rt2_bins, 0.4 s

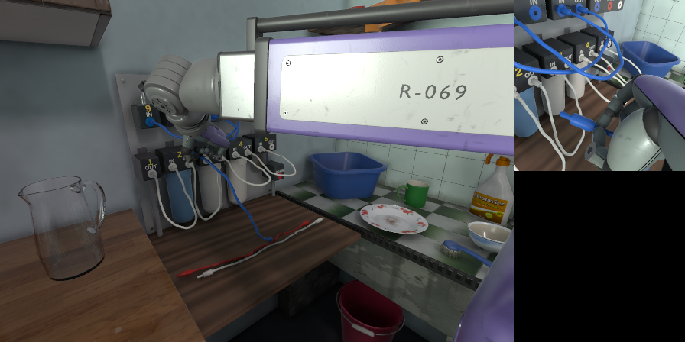R 646 163 319, 50 10 -86, 30 -95 6, 0, tips 19 40 103, 19 55 104, 7 32 69, -8 28 64, -17 31 56. Base. Camera 128 370 462, 77 -56 -31, -60 -80 -3

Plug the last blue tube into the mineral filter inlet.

0 175 94 177 130 141 85 255 128 128 128 128 128 128 128 128 128 128 128 128 128 128 128 128 128 128
